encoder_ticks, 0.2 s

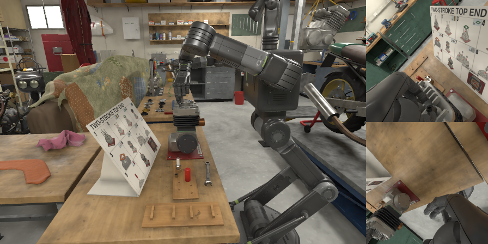R joints 103 71 -109 82 -32 88 -101, 412 -304 264, -26 97 0, 2 1 -100, 66, tips 15 6 124, 24 87 125, 6 88 126, -10 40 66, -21 39 59. L joints 116 -1 -106 90 102 -110 161, 414 4 252, 0 0 -100, -21 -98 0, 1, tips 15 -35 124, 16 -57 126, 7 -43 68, -9 -40 61, -20 -39 55. Torso joints 295. Base. Camera 364 1035 499, 3 -94 -33, -100 -3 -2
3220,2853,807,2977,1679,3054,903,66,15,6,124,24,87,125,6,88,126,-10,40,66,-21,39,59,3363,2039,837,3068,3213,799,3879,1,15,-35,124,16,-57,126,7,-43,68,-9,-40,61,-20,-39,55,295,0,0,2048

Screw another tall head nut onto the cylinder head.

3219,2852,807,2977,1679,3053,902,66,14,6,125,24,87,125,6,88,125,-10,40,65,-21,39,59,3396,2105,837,3231,3061,913,3638,0,17,-49,119,18,-44,121,7,-43,66,-10,-40,59,-21,-40,53,296,0,0,2048
